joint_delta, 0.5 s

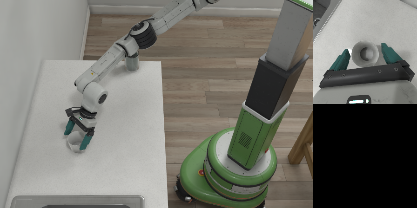R joints -73 69 -72 22 -118 42 8, 352 788 975, 1 58 -82, 100 -2 0, 94. Torso joints 569. Camera -488 1262 2265, 43 -50 -75, -72 -69 4

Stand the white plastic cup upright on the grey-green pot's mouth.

R503501496508497503507500
